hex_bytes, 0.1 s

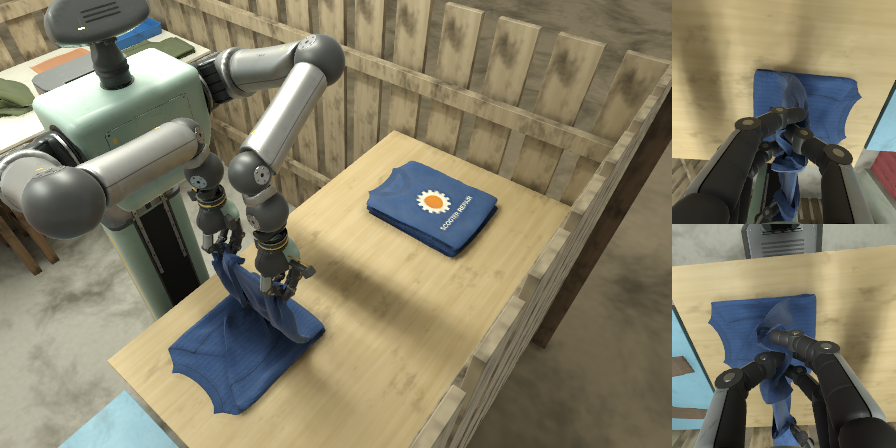R -274 823 716, -1 100 0, 64 1 77, 3, tips 0 -7 142, 23 -6 142, 0 13 147, -23 -1 146. L -133 823 599, 1 100 0, -64 0 -77, 3, tips 0 7 143, 23 13 139, 0 -14 147, -23 -2 145. Base. Camera 1056, -1 72 69, 100 2 0

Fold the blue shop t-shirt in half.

8008877B5800800800FFF8008008008008008008008008008008008008067817BA800800800FFC800800800800800800800800800800800800800800800
